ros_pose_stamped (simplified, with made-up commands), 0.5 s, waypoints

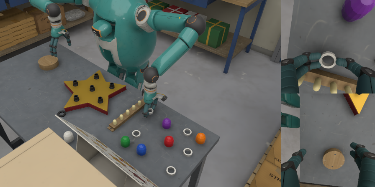R 354 -135 143, 0 0 -100, 97 22 0, 115, tips 0 -67 145, 12 65 147, -12 66 147. L 306 504 16, 0 0 -100, 95 30 0, 32, tips 0 26 129, 12 -24 130, -12 -23 130. Base. Camera 1034 1074 948, -57 -49 -66, -66 75 1
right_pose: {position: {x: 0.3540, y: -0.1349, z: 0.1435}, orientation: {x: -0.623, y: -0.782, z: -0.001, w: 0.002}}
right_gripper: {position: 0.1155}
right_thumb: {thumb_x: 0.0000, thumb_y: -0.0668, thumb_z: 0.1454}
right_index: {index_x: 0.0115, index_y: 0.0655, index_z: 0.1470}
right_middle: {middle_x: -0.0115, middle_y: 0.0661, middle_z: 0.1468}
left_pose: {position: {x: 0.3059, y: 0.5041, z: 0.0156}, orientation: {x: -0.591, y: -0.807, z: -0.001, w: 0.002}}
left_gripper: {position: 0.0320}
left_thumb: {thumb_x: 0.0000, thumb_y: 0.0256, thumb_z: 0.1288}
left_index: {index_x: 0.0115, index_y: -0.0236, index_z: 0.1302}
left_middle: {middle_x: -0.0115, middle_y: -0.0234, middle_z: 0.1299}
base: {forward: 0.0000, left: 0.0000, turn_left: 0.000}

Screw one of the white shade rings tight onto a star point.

right_pose: {position: {x: 0.3537, y: -0.1353, z: 0.1436}, orientation: {x: -0.623, y: -0.782, z: -0.001, w: 0.002}}
right_gripper: {position: 0.1157}
right_thumb: {thumb_x: 0.0000, thumb_y: -0.0665, thumb_z: 0.1455}
right_index: {index_x: 0.0115, index_y: 0.0653, index_z: 0.1469}
right_middle: {middle_x: -0.0115, middle_y: 0.0659, middle_z: 0.1460}
left_pose: {position: {x: 0.3315, y: 0.4142, z: 0.0757}, orientation: {x: -0.480, y: -0.878, z: 0.002, w: 0.002}}
left_gripper: {position: 0.0168}
left_thumb: {thumb_x: 0.0000, thumb_y: 0.0165, thumb_z: 0.1249}
left_index: {index_x: 0.0115, index_y: -0.0151, index_z: 0.1273}
left_middle: {middle_x: -0.0115, middle_y: -0.0159, middle_z: 0.1275}
base: {forward: 0.0001, left: 0.0000, turn_left: 0.000}
